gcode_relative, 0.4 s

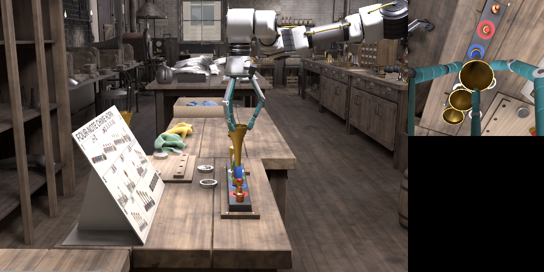R 516 -554 215, 0 0 -100, 34 -94 0, 49, tips 0 -30 199, 27 16 199, -27 16 199. Base. Camera 1691 -31 471, -86 -47 -22, -48 88 -1

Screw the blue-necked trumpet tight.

G91 G1 X0.5 Y-0.6 Z-0.3 A-0.2 B0.0 C-50.9 S34.5
